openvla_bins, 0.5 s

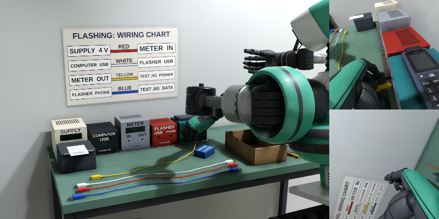R 305 -198 1389, -95 -17 24, 22 15 96, 96, tips 15 -12 123, 21 106 124, 4 106 125, -13 107 122, -28 104 102. L 104 117 1566, -26 76 60, 86 -9 50, 1, tips 16 -35 106, 19 -58 109, 6 -45 62, -10 -43 56, -22 -42 50. Base. Camera 527, 0 -97 -25

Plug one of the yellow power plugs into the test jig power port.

128 128 128 128 128 128 255 128 128 128 128 128 128 128 128 128 128 128 128 128 128 128 126 125 129 128 120 126 2 129 125 125 129 131 124 128 128 128 128 128 128 128 128 128 128 128 128
